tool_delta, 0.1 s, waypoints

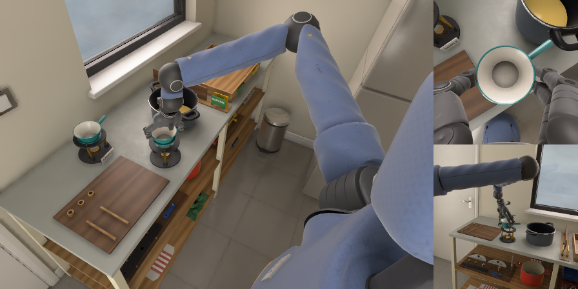R -161 783 816, -21 91 36, 88 1 47, 101, tips 0 -65 176, 15 62 178, -15 56 178. Base. Camera 1825, 6 72 69, 100 -8 0

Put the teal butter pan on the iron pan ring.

R504505513500500501485t500518500i500485500m500485499 B500500500
